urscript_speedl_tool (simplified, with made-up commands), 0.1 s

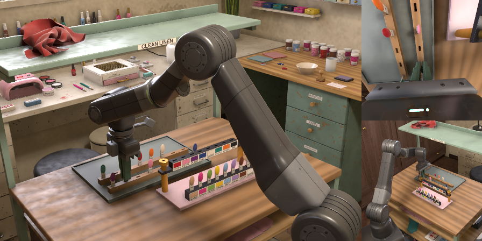R -178 657 1154, 0 100 0, 59 1 -81, 5. Base. Camera 706, -1 39 92, 100 3 0

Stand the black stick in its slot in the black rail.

speedl(in_tool([0.005, 0.000, -0.119, 0.00, 0.00, 0.00]), a=5)
rq_move(254)
set_base([0.000, 0.000, 0.00])
